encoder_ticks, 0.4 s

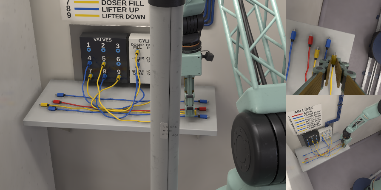R joints -15 44 115 -9 22 110, 704 160 52, 1 -6 -100, -100 -8 -1, 12. Torso joints 244. Camera -681 174 856, 87 10 -48, 11 -99 -1
1877,2545,3358,1940,2294,3294,12,244

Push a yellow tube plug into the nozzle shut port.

1859,2525,3317,1935,2348,3127,0,244
